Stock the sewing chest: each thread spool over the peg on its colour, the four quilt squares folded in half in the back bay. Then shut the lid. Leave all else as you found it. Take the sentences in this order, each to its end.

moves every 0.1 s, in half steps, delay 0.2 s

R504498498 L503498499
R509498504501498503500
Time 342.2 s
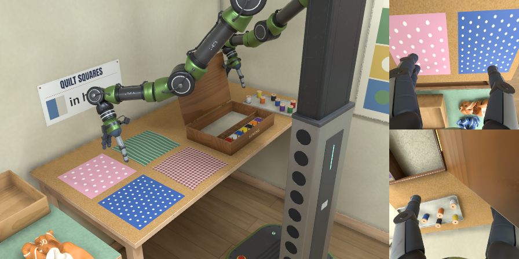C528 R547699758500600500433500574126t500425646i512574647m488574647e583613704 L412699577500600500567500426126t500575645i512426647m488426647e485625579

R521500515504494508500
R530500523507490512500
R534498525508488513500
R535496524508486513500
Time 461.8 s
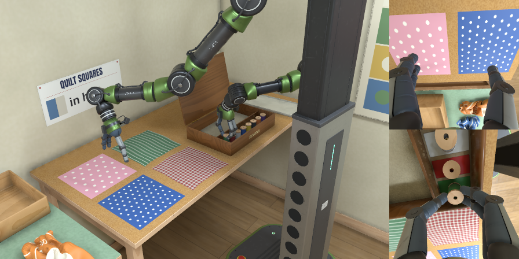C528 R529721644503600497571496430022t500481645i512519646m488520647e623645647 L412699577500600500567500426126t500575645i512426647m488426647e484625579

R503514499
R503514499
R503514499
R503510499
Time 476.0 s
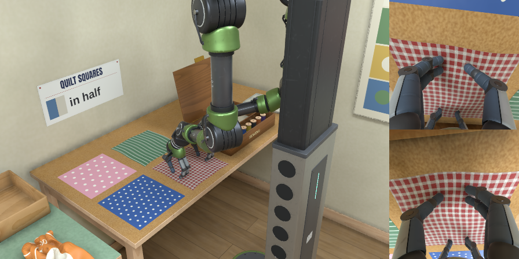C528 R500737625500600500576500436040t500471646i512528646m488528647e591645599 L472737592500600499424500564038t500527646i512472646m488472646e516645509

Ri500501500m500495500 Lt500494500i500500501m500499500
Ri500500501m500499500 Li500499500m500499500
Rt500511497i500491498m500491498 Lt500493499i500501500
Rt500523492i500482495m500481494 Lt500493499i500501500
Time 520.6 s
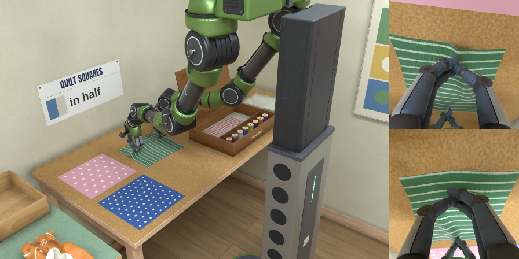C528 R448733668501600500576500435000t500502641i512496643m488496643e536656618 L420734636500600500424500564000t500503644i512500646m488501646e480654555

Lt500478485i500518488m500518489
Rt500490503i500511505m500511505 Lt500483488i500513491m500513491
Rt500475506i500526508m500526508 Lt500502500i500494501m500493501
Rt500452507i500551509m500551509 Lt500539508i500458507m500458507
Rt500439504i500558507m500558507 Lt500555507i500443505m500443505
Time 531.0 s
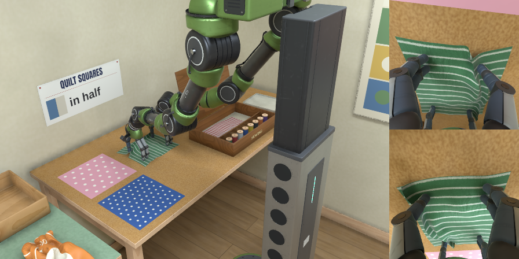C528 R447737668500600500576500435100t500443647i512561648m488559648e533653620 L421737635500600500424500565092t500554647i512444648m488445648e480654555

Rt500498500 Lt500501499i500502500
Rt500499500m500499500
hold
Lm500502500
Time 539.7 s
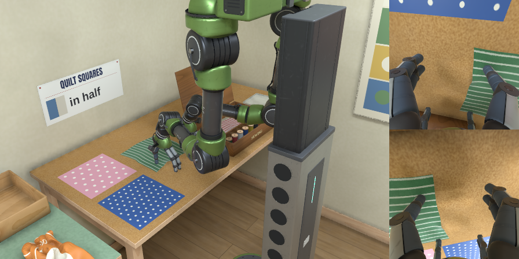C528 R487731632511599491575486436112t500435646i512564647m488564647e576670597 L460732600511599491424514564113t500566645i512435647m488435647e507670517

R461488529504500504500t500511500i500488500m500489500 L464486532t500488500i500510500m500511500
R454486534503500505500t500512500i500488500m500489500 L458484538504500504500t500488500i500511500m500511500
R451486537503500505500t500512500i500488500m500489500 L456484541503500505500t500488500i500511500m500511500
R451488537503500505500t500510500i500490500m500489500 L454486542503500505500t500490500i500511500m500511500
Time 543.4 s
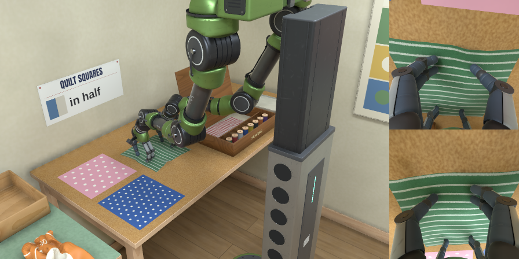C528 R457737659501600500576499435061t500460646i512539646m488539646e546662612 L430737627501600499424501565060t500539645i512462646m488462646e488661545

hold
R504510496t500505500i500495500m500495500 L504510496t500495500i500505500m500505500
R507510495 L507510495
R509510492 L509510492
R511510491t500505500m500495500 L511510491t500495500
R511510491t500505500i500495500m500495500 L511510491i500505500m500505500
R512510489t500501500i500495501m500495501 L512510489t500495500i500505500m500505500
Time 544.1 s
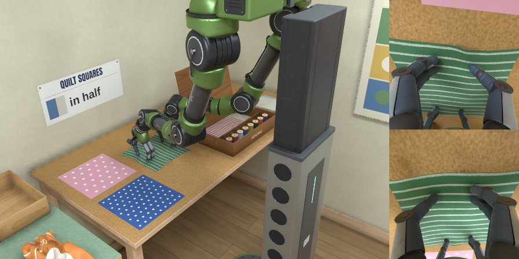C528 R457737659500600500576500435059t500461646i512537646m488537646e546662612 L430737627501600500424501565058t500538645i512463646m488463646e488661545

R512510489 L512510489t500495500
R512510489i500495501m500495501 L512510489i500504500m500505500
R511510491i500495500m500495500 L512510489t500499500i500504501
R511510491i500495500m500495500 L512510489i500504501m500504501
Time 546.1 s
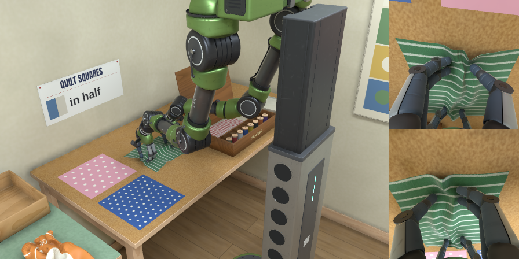C528 R462737654500600500576500435037t500459646i512512646m488512646e553665608 L435737623500600500424500565034t500539646i512487646m488488646e492664540

R501510499i500495500m500495500 Li500504500m500499500
Rt500507499i500496498m500496498 Li500505500m500499500
Rt500520496i500487494m500487494 Li500501500m500501500
Rt500532491i500479489m500479489 Lt500487498i500509497m500509497
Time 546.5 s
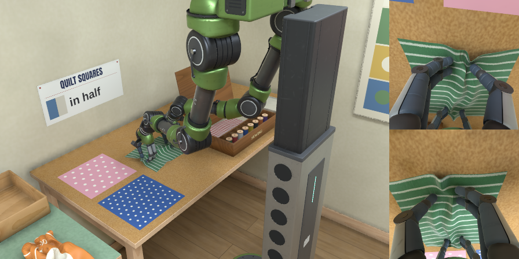C528 R463737654501600500576499435034t500458646i512510647m488510647e553665608 L436737623501600500424501565032t500539646i512490646m488490646e493664539

Rt500532490i500478489m500479489 Lt500474493i500517492m500518492
Rt500523491i500483492m500483492 Lt500467489i500525488m500524488
Rt500517494i500487496m500484494 Lt500473490i500522489m500520490
Rt500518494i500487495m500484493 Lt500481493i500517493m500515494
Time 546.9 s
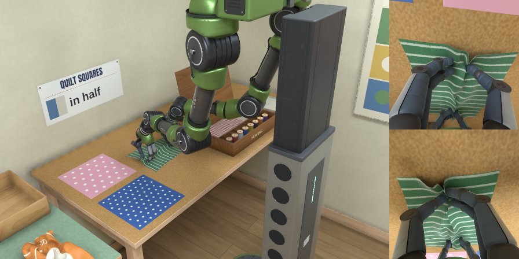C528 R462738654500600500576500435000t500480641i512494639m488497641e553665608 L436737623500600500424501564015t500529644i512495645m488497644e493664539

Rt500519493i500487494m500484492 Li500515493m500516493
Rt500521492i500486493m500483492 Lt500480492i500516492m500516492
Rt500522491m500483491 Lt500478491i500516491m500516492
Li500516491
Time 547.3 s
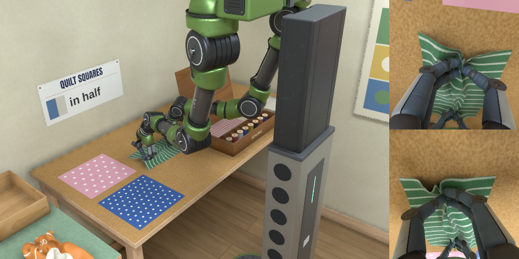C528 R462737654500600500576500435000t500479642i512492641m488495642e553665608 L436738623500600500424500565000t500520642i512505642m488505642e493664539

Rt500523490 Lm500517491
R501506499 Lt500477490i500516490
R499498499 L498496496
R497486497 L497484495i500516490
R496468496 L495468493
R496450496500500500500 L494452492t500476490
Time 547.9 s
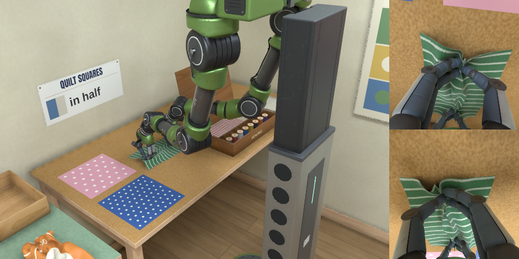C528 R463737654500600500576500435000t500478642i512492642m488493643e553665608 L436738623501600500424500565000t500521643i512506643m488506643e493664539

R498440493 L495440490
R500436494 L498436490500500503500
R501436493 L501436490t500476489
R504436493 L502436489i500517490
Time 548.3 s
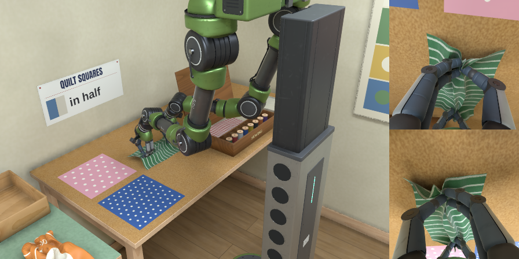C528 R461731653500600500576500436000t500479642i512492642m488493643e554665607 L435732622501600500424501565000t500520643i512506643m488507643e493665537

R509436490 L506436487
R512436487 L509436484
R516438482 L513438479
R519440479 L517440478
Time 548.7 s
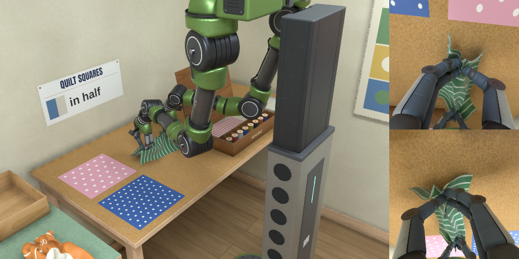C528 R461721652500600500576500436000t500479642i512492642m488493643e555666607 L435721621500600500424500565000t500520643i512506643m488507643e495666535

R521444476 L520444475
R523448477 L520448475
R524452476 L523452475
R527454476 L525454474
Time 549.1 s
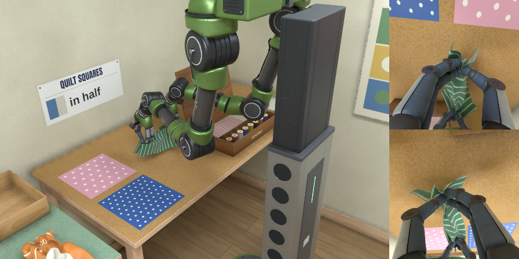C528 R464712649500600500576500436000t500479642i512492642m488493643e557666605 L437712618500600500424499565000t500520643i512506643m488507643e496667533

R531456474 L530456473
R537458471 L532458470
R539460468 L538460467
R542462468 L540462464
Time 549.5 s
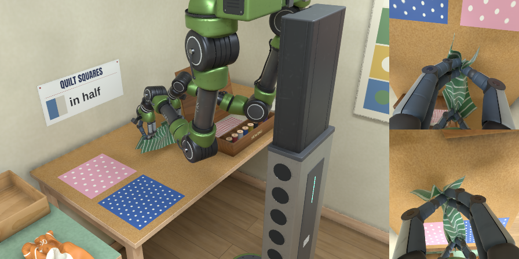C528 R468704645500600500576500436000t500479642i512492642m488493643e560667604 L441704614500600500424499565000t500520643i512506643m488507643e498668530

R546464466 L543464464
R549466466 L547468462
R552468463 L550470462
R553472462t500524490 L552472460
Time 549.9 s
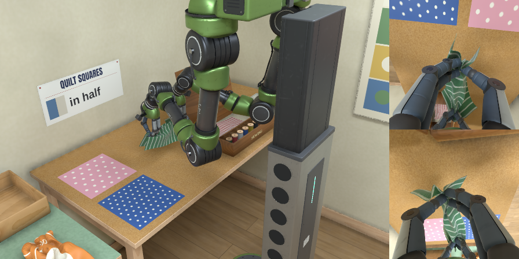C528 R474698640500600500577500436000t500479642i512492642m488493643e565669601 L447698609499600500424499565000t500520643i512506643m488507643e502669525

R549478466 L548478465
R541484472 L537484471
R527490481i500486491 L526490480
hold
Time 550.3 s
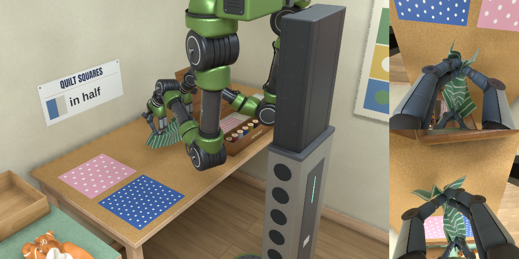C528 R482693635500600500577500436000t500479643i512492642m488493643e571670598 L455694603499600500424499565000t500520643i512506643m488507643e505670520

hold
hold
hold
R503498500
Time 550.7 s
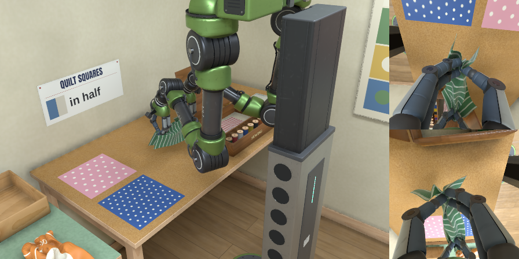C528 R485692632500600500576500436000t500479643i512492642m488493643e574670598 L458692601500600500424500565000t500520643i512506643m488507643e506670518

hold
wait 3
B500499500
B500493500
B500484500
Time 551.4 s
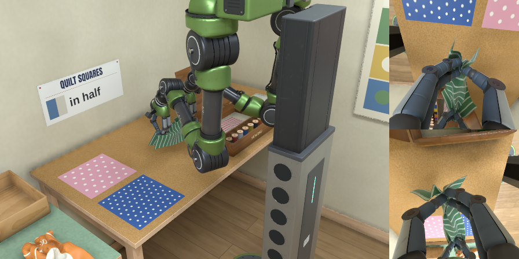C528 R485692632500600500576500436000t500479643i512492642m488493643e574670598 L458692601500600500424500565000t500520643i512506643m488507643e506670518

B500474500
L506500505 B500464500
B500456500
B500449500
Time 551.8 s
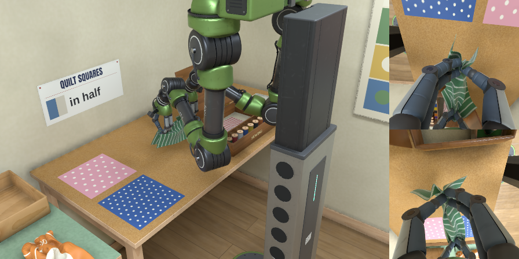C528 R488692636501600500576500436000t500479643i512492642m488493643e578670602 L461692605500600500424500565000t500520643i512506643m488507643e510670522

B499444499
B499440499
B500437500
B500434500
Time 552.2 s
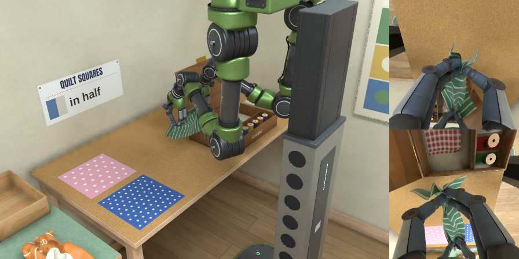C528 R503692653500600500576500435000t500479643i512492642m488493643e592670619 L476693622500600500424500565000t500520643i512506643m488507643e524670539

B500434500
B500435499
B500437499
B499441500
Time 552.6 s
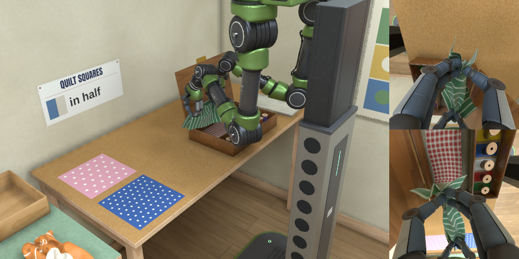C528 R521692675500600500576500435000t500479643i512492642m488493643e611670640 L494693643500600500424500565000t500520643i512506643m488507643e543670560

B500447500
B500453500
B500460500
B499469500
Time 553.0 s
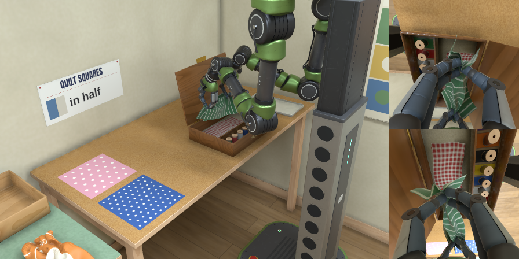C528 R539692695500600499576500435000t500479643i512492642m488493643e628670659 L512692664499600500424500565000t500520643i512506643m488507643e560670580

B500478499
B500487500
hold
hold
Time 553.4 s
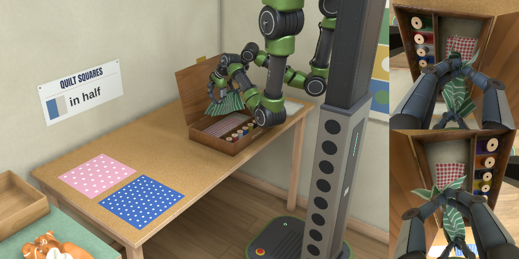C528 R548692706500600499576500435000t500479643i512492642m488493643e637670670 L521692675499600500424500565000t500520643i512506643m488507643e569670590

hold
hold
hold
hold
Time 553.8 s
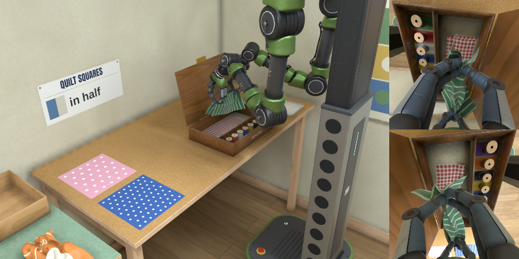C528 R548692706500600500576500435000t500479643i512492642m488493643e638670671 L521693674500600500424500565000t500520643i512506643m488507643e570670591

R503500500 L503498500
R501498499
hold
L500500497
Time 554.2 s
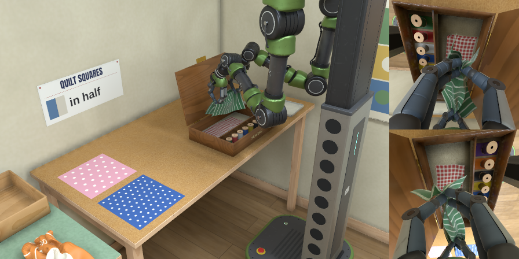C528 R549692706500600500576500435000t500479643i512492642m488493643e638670671 L522692675500600500424500565000t500520643i512506643m488507643e570670591

hold
hold
R500504503504500504500 L499504501504500504500
R496510504508500509500 L493510505508500509500
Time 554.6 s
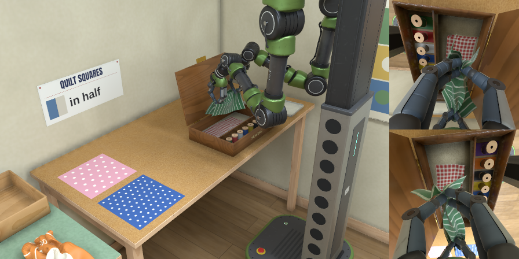C528 R548692706500600500576500435000t500479643i512492642m488493643e638670671 L522692675500600500424500565000t500520643i512506643m488507643e570670591

R489522509514500518500 L485520508514500518500
R485532514520500526500 L479530511521498524500
R481540515526500531500 L475538513524498530500
R481546518529500534500 L475544516527498532500
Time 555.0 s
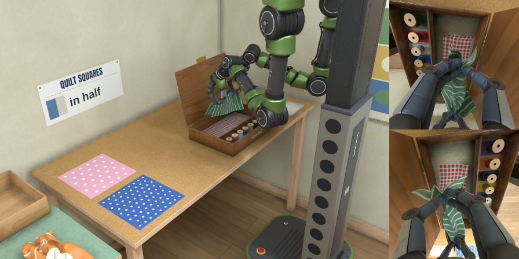C528 R547694707495600504576507436000t500479643i512492642m488493643e640670670 L520694676494600505424493565000t500520643i512506643m488507643e571670589

R480548520527500532500 L475546516527500532500
R480552520526500531500 L474550517527500532500
R480554520526500531500 L475554516526500531500
R480558520526500531500 L477556517524500530500
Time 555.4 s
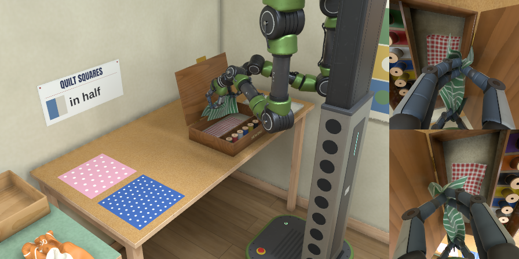C528 R543701710478596518573529438000t500479643i512492642m488493643e649670668 L516701679478596519427471562000t500520643i512506643m488506643e574670581

R483554517523500526500 L481552515521500527500
R487546512518500522500 L487546512518502522500
R491532508514500515500 L492532506
L497520503506502508500
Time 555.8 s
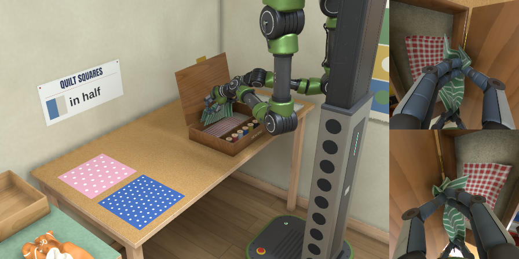C528 R539709714464588531567547443000t500479643i512492642m488493643e655670666 L511709682463588530433452556000t500520643i512506644m488506644e577670576

hold
hold
hold
hold
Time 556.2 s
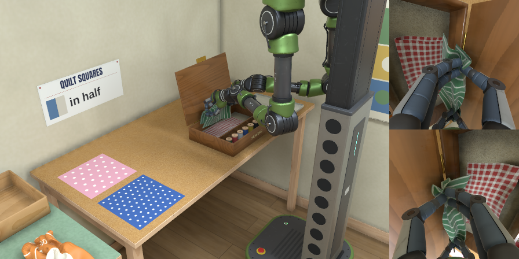C528 R538712715460585534565553445000t500479643i512492642m488493643e656669666 L511712683459585534436447555000t500520643i512506644m488506644e577669575

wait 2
R507504495 L504502496
R511506494499500499500 L508506491
R516512488 L513512485500500497500
R519516485 L519516482
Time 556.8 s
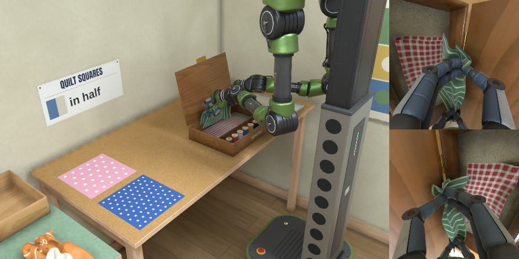C528 R538713714459585535565553445000t500479643i512492642m488493643e656669666 L511712683459585534436447555000t500520643i512506644m488506644e577669574

R522518482497500497500 L522518482498500496500
R523520483496500496500 L522520482497500497500
R523522483494500495500 L522522482496500496500
R522524485495500493500 L520524480494498495500
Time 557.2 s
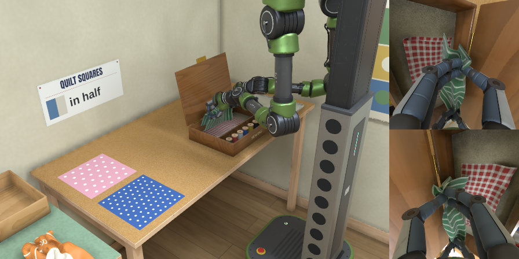C528 R541715712460585533565552445000t500479643i512492642m488493643e658669666 L513715681461586534435448556000t500520643i512506644m488506644e578669572

R520524483495500493500 L519526482494498492500
R520526483494500492500 L519526482494500492500
R520526486492500491500 L517526483492500491500
R520526486489500488500 L517526483489500488500
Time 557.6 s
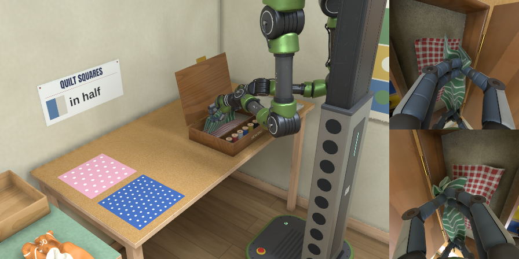C528 R544719709464588531567548443000t500479643i512492642m488493643e661669666 L517719678464588530433453557000t500520643i512506644m488506644e578669570

R518528486486500485500 L516528485486500485500
R518528486485500481500 L515528486485500481500
R515524489486500482500 L513524488486500482500
R512518492488500487500 L511518491489500485500
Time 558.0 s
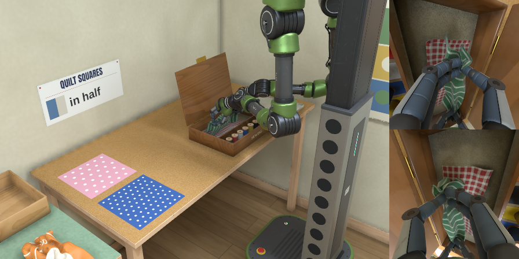C528 R547723707469592526570540441000t500479643i512492642m488493643e661669666 L519723676469592526430460559000t500520643i512506644m488506644e578669570

R507512495 L508512494
hold
hold
hold
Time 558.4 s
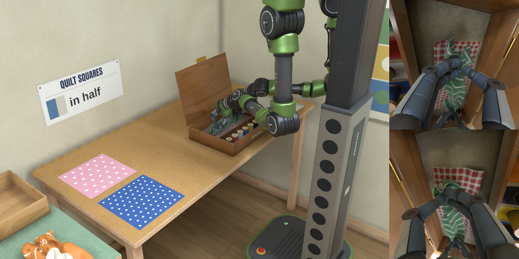C528 R548726706475595520573532439000t500479643i512492642m488493643e659669666 L521726674476595521428468562000t500520643i512506644m488506644e578669572

hold
R501488501500500497500 L499488499499500499500
R500474503 L497474500
R497452503498500496500 L495452503497500497500
R496436504496500496500 L495436503496498496500
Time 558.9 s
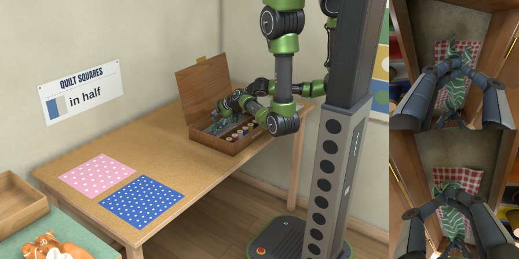C528 R548725706476595520573531439000t500479643i512492642m488493643e658669666 L521725674477595520428469562000t500520643i512506644m488506644e578669572

R496424504494500495500 L493424505494498495500
R496420504495500493500 L495420503495500493500
R496418504494500492500 L496418504494500492500
R498416506494502492500 L496418502492500491500
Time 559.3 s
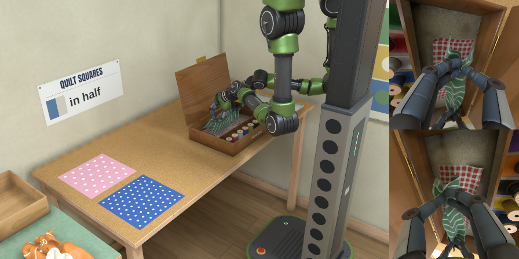C528 R547715706478596517574528438000t500479643i512492642m488493643e657669666 L520715675479596518427472562000t500520643i512506644m488506644e577669574

R498416506492502491500 L497416503492500491500
R499418504492500491500 L497418503492500491500
R499430501494500492500 L499428501493500493500
R500442500495500493500 L497444500494500495500
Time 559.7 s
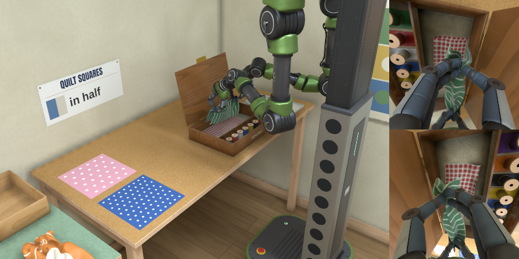C528 R547702707483597514574522437000t500479643i512492642m488493643e652670667 L519702676483598514426478563000t500520643i512506644m488506644e576670578

R501464501 L499464499
R501480501
hold
hold
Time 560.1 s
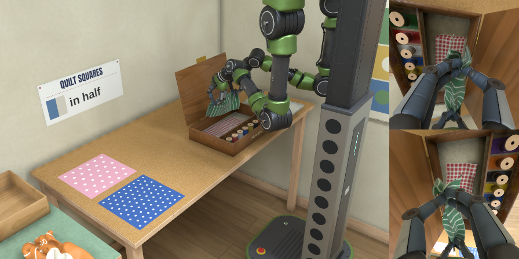C528 R546694707486598512575518437000t500479643i512492642m488493643e647670668 L519694676486598512425482564000t500520643i512506644m488506644e574670583

hold
hold
B500501500
B500505500
